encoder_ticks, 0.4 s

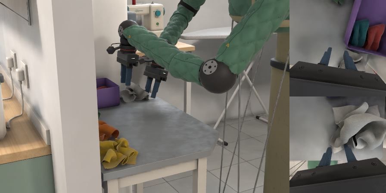R joints -22 59 -26 130 21 -62 42, 407 -348 21, 34 6 -94, 18 -98 0, 40. L joints 40 -1 -75 95 33 -103 81, 547 -287 112, 11 0 -99, 1 -100 0, 39. Torso joints 892. Base. Camera 1179 1256 560, -40 -87 -30, -90 43 -2
1801,2722,1751,3527,2282,1344,2529,40,2502,2040,1197,3124,2422,880,2966,39,892,0,0,2048

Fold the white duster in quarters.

1805,2716,1748,3518,2281,1348,2525,30,2502,2040,1197,3124,2422,880,2966,39,892,0,0,2048
